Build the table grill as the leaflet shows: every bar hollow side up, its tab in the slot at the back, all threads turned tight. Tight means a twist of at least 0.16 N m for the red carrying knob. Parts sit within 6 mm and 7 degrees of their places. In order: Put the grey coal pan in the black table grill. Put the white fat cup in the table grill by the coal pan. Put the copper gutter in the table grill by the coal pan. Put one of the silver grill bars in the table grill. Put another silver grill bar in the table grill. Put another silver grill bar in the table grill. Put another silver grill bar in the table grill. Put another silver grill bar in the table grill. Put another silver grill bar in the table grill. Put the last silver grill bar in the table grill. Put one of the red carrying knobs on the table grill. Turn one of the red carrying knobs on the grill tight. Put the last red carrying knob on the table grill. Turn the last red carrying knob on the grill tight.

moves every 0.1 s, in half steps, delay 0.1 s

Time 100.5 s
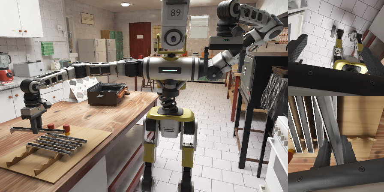C516 R372599463499600500500500400022e408537528 L574529433500600500402500521110e635486471

R448466602501436503500
R448466602499434502500
R448466602499434502500
R450468598499438502500
R459474583499448502500
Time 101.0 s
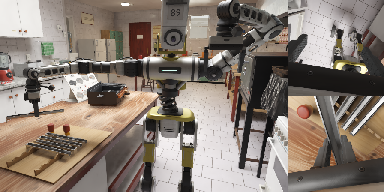C516 R359590488498600498552500415022e409535542 L574528434500600500402500521110e635486471

R468478564499458502500
R483488536499476502500
R495496511
hold
hold
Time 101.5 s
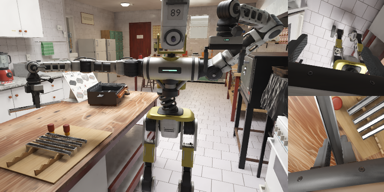C516 R352586502497600496575500434022e411535548 L574528434500600500402500521110e635486471

B496500495
B486500482
R500498504500500500500 B472501464
L499498506 B459502449
R500498509 B453502441
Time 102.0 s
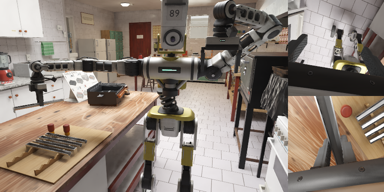C516 R352586517497600497572500430022e413535560 L571529437500600500403500526110e633486471

R500498504 B453502441
B459502448
B469502461
B484501479
R499498493 B496500491
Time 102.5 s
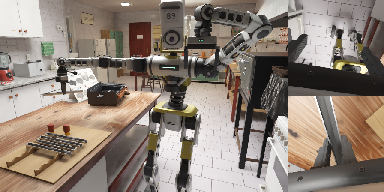C516 R362586580496600497556500417022e431535610 L559528456500600500411500545110e627486476

R499500488 L499502493 B502500489
R498500495 B502500477
R500498504 L501498503 B501500463
R501498507 B500500452
L497500501 B499500443
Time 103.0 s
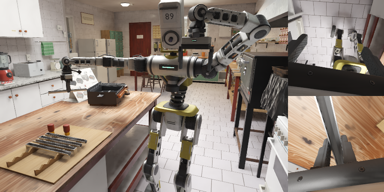C516 R364586595496600498548500413022e436535621 L550528455500600500415500553110e618486468

B499500435
R501500503 B499500429
B500500425
B500500423
R500498500 B500500423
